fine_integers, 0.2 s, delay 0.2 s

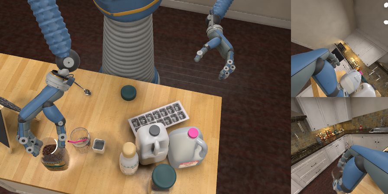R 756 -802 326, 67 -19 -71, -29 -96 -1, 63, tips 27 28 198, 37 116 200, 7 117 200, -22 109 194. L 728 45 193, 34 -93 -14, -94 -34 -2, 122, tips 26 -1 198, 37 -148 200, 7 -149 199, -22 -149 194. Camera 1205 -733 1246, -40 32 -86, 55 83 5
75649,-80176,32605,27888,-4189,11408,6251,2734,2768,19791,3736,11564,19977,737,11653,19996,-2221,10880,19376,72758,4483,19309,15798,-11293,13856,12152,2627,-119,19794,3729,-14844,20004,741,-14879,19932,-2179,-14919,19410

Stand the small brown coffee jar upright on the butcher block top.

76293,-81435,24198,27759,-4177,11536,4779,3100,6063,19094,3682,9492,19488,782,10393,19659,-2223,10873,19380,72733,4512,19336,15753,-11278,13871,12165,2631,-156,19795,3724,-14816,20001,746,-14849,19934,-2174,-14889,19409
